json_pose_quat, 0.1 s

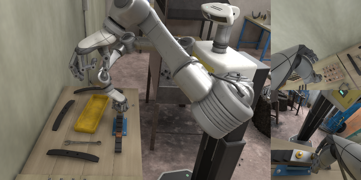R 471 -200 149, 0 -1 -100, -83 55 -1, 12, tips 16 31 122, 18 70 124, 7 47 80, -11 43 71. L 621 234 623, 0 0 -100, -100 0 0, 49, tips 13 -18 134, 25 -83 135, 6 -83 135, -11 -44 71. Base. Camera 623 850 939, -19 -83 -52, -98 19 5
{"right": {"position": [0.471, -0.200, 0.149], "rotation": [0.002, 0.474, -0.880, 0.005], "gripper": 0.012, "thumb": [0.016, 0.031, 0.122], "index": [0.018, 0.070, 0.124], "middle": [0.007, 0.047, 0.080], "ring": [-0.011, 0.043, 0.071]}, "left": {"position": [0.621, 0.234, 0.623], "rotation": [0.001, 0.707, -0.707, -0.001], "gripper": 0.049, "thumb": [0.013, -0.018, 0.134], "index": [0.025, -0.083, 0.135], "middle": [0.006, -0.083, 0.135], "ring": [-0.011, -0.044, 0.071]}, "base": [0.000, 0.000, 0.000]}

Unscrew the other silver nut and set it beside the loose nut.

{"right": {"position": [0.472, -0.202, 0.150], "rotation": [-0.001, 0.226, -0.974, -0.001], "gripper": 0.011, "thumb": [0.016, 0.032, 0.122]}, "left": {"position": [0.620, 0.234, 0.623], "rotation": [0.000, 0.707, -0.707, -0.001], "index": [0.026, -0.083, 0.136], "middle": [0.006, -0.084, 0.135], "ring": [-0.011, -0.044, 0.072]}}
